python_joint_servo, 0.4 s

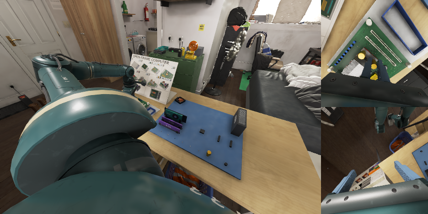R joints 113 67 -81 123 -65 109 -119, 329 -269 295, 1 1 -100, 0 100 1, 110. L joints 69 109 -88 89 97 -72 118, 231 653 65, -1 1 -100, -65 -76 0, 16. Torso joints 380. Base. Head 57 40. Camera 75 71 498, 42 64 -64, 84 -54 0
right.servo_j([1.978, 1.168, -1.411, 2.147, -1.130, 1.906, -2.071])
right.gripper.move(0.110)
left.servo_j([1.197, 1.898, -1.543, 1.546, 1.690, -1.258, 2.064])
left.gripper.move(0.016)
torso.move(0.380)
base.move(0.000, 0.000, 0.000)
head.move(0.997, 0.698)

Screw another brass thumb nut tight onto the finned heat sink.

left.servo_j([1.192, 1.908, -1.543, 1.560, 1.688, -1.249, 1.795])
left.gripper.move(0.000)
